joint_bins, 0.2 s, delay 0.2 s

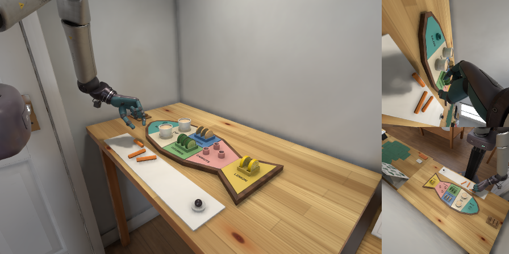R joints -35 68 20 90 93 -73 -85, 477 226 96, 1 -70 -72, 100 2 0, 18, tips 15 24 124, 15 70 125, 6 43 74, -10 40 66, -21 39 60. Torso joints 872. Base. Camera 165 -492 413, 57 71 -40, 77 -64 -2

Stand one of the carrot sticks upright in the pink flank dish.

126 136 127 122 127 128 130 47 128 128 128 128 128 128 128 128 128 128 128 128 128 128 128 128 128 128 128
